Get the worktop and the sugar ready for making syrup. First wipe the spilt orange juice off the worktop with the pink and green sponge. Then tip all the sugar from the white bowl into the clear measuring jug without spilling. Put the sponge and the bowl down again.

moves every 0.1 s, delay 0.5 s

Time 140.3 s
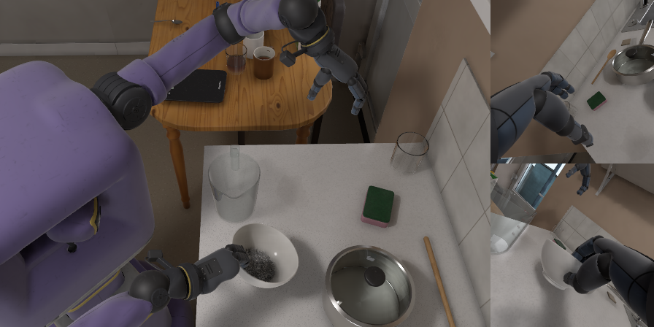C552 R495712348538589526580454538000t516532604i526547606m507547606e403676280 L545663415500600500406500534077t517506606i526413606m507413606e489660477

hold
hold
hold
hold
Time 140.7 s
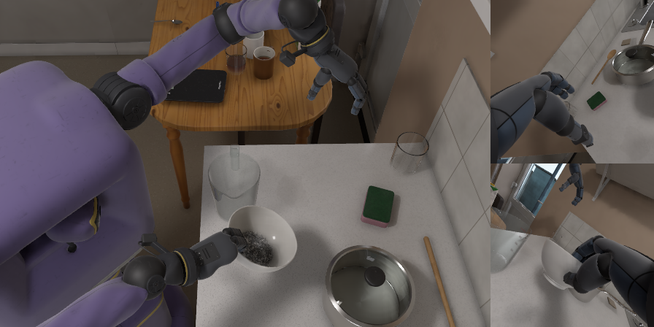C552 R494701350536588530581454538000t516532604i526547606m507547606e403665280 L545663415500600500406500534077t517506606i526413606m507413606e489660477

hold
R497493503501500500500
R495488507503499501500i500482489m500489494
R492479514505498502500
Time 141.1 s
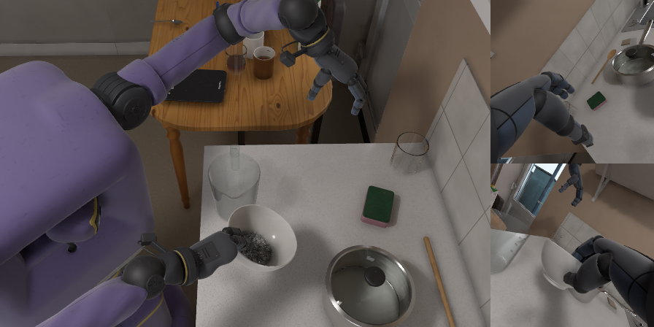C552 R494701350536588530581454538000t516532604i526547606m507547606e403665280 L545663415500600500406500534077t517506606i526413606m507413606e490660477

R489473519507498503500
R487467524509497504500
R485466526511497506500
R484469528512496506500
